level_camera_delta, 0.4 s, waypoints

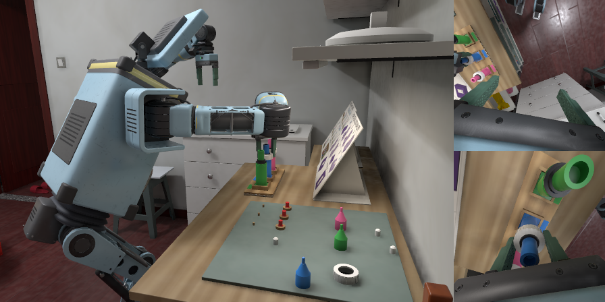R 149 358 1360, 0 100 0, -94 0 -33, 51. L -88 74 1560, 0 100 0, -60 0 80, 110. Base. Camera 476, -1 24 97, 100 3 0

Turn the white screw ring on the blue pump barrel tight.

R500500500500597500490 L500500501500500500500 B500500500
